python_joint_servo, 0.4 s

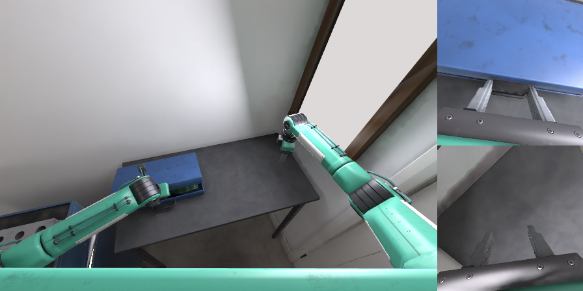R joints 45 27 -45 61 46 -86 123, 693 -311 107, 0 0 -100, -97 24 0, 60. L joints 17 44 -51 116 18 -81 71, 479 248 112, 38 10 -92, 27 -96 0, 60. Torso joints 842. Base. Head 0 49. Camera 133 0 830, 65 0 -76, 0 -100 0
right.servo_j([0.787, 0.468, -0.784, 1.062, 0.810, -1.503, 2.151])
right.gripper.move(0.060)
left.servo_j([0.290, 0.772, -0.890, 2.026, 0.312, -1.422, 1.238])
left.gripper.move(0.060)
torso.move(0.842)
base.move(0.000, 0.000, 0.000)
head.move(0.002, 0.860)

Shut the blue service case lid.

right.servo_j([0.786, 0.469, -0.784, 1.064, 0.810, -1.505, 2.152])
left.servo_j([0.237, 0.753, -0.919, 1.964, 0.233, -1.331, 1.266])
left.gripper.move(0.050)
head.move(0.004, 0.859)
